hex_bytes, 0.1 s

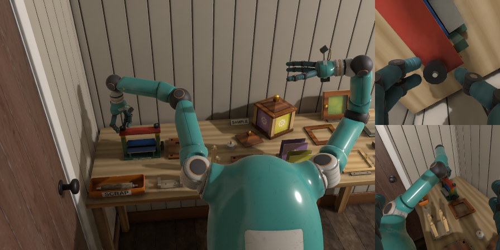R 359 584 1136, -96 19 21, 24 16 96, 126, tips 0 -75 146, 12 74 147, -12 74 147. L -331 936 1311, 0 100 1, -56 1 -83, 40, tips 0 29 146, 12 -28 147, -12 -28 146. Base. Camera 1878, -2 58 81, 100 3 0

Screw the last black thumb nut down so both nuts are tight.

800800800800800800000800800800800800800800800800800800800800800800AF5800800800800800800800800800800800800
